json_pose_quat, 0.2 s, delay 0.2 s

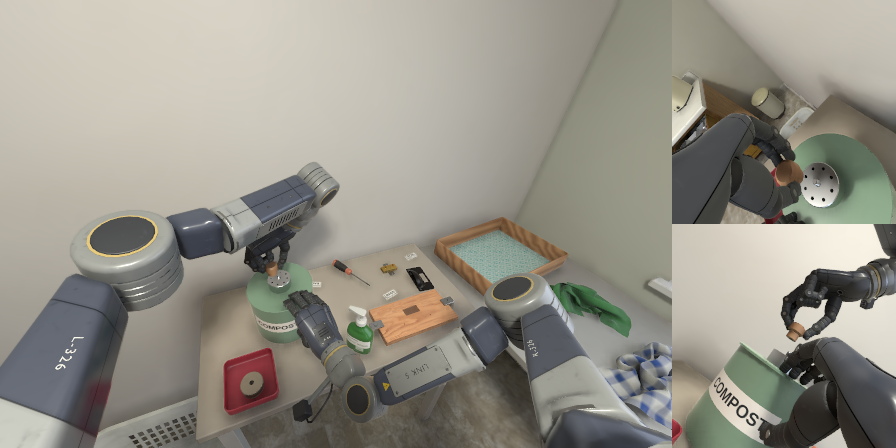R 512 31 116, 72 38 -58, 51 27 81, 62, tips 15 8 125, 21 85 125, 5 85 125, -12 86 122, -27 88 109. L 588 77 221, -1 1 -100, -1 -100 -1, 23, tips 15 -27 124, 24 -64 125, 6 -66 125, -10 -43 56, -22 -42 51. Base. Camera 119 -13 660, 81 -11 -58, -14 -99 0
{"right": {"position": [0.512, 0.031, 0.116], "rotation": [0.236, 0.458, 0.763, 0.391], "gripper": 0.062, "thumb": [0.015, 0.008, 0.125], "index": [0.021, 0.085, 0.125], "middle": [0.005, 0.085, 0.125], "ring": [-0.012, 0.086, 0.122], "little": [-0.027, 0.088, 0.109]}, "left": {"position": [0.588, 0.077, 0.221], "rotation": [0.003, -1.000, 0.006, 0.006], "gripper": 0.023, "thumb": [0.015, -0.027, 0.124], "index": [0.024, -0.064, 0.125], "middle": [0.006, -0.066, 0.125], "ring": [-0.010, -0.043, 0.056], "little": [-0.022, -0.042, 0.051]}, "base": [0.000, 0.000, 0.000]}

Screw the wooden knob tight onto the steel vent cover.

{"right": {"position": [0.511, 0.031, 0.105], "rotation": [0.226, 0.462, 0.770, 0.378], "gripper": 0.047, "index": [0.021, 0.076, 0.125], "middle": [0.004, 0.069, 0.123], "little": [-0.027, 0.087, 0.109]}, "left": {"position": [0.602, 0.064, 0.206], "rotation": [0.004, -1.000, -0.031, 0.002], "gripper": 0.008, "thumb": [0.017, -0.047, 0.118], "index": [0.023, -0.055, 0.122], "middle": [0.005, -0.055, 0.121], "ring": [-0.011, -0.044, 0.055], "little": [-0.021, -0.041, 0.052]}}
